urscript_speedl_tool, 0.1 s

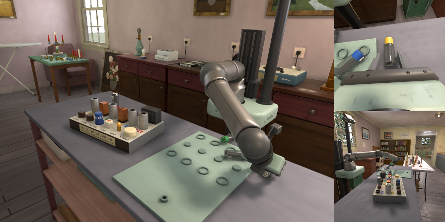R 342 433 590, 52 70 49, 68 0 -73, 47. Base. Camera 460, 1 37 93, 100 -2 0

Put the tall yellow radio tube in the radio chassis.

speedl(in_tool([-0.015, 0.001, 0.015, 0.00, 0.00, 0.00]), a=5)
rq_move(147)
set_base([0.000, 0.000, 0.00])
